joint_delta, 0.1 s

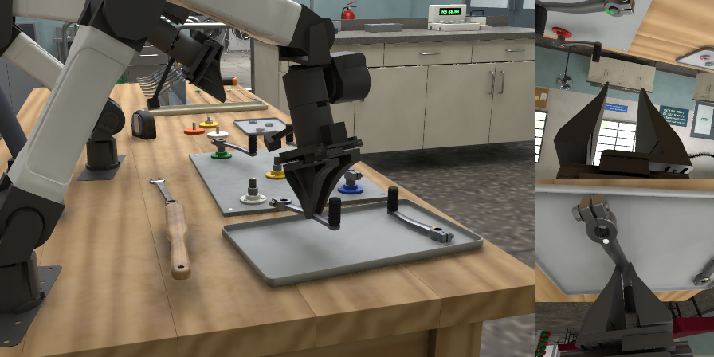R joints 25 31 81 65 110 83, 439 -140 45, 18 -29 -94, 85 53 0, 13. L joints -13 -47 145 27 89 -1, 307 353 135, 81 17 -57, -20 98 0, 40. Camera 313 -986 349, 7 96 -29, 100 -8 -1

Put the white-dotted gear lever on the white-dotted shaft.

R522499495486498432490
